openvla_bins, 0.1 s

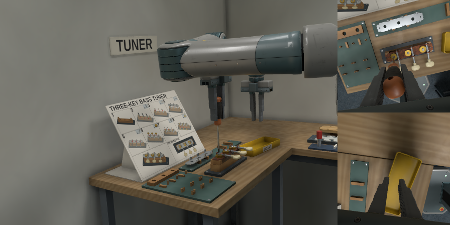R 388 25 1606, 7 98 18, 80 5 -59, 22. L 174 14 1311, 6 98 18, 67 -18 72, 33. Base. Camera 475, -6 -98 -19

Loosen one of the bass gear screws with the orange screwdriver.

128 128 128 128 128 128 44 129 129 128 128 128 128 46 128 128 128
